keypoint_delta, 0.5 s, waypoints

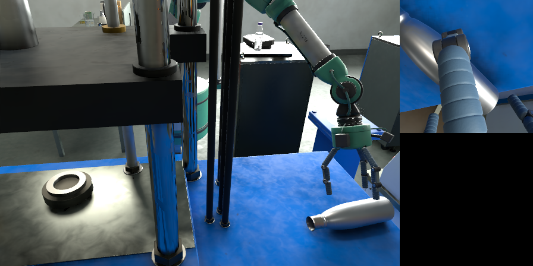R 452 572 655, 11 88 -46, -21 48 85, 128. Camera 644, 0 49 87, 100 0 0

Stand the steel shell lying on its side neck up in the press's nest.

R506547475500499499501501499
